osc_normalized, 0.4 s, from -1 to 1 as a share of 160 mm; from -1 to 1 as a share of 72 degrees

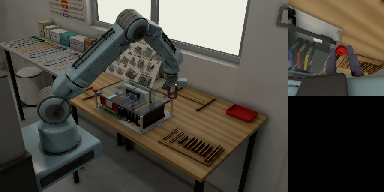R 603 -116 114, 0 0 -100, 59 -80 0, 22. Base. Camera -358 -864 742, 64 61 -46, 69 -72 0

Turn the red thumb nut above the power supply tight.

[-0.013, -0.003, 0.000, -0.001, 0.007, 0.050, 0.53, 0.000, 0.000, 0.000]
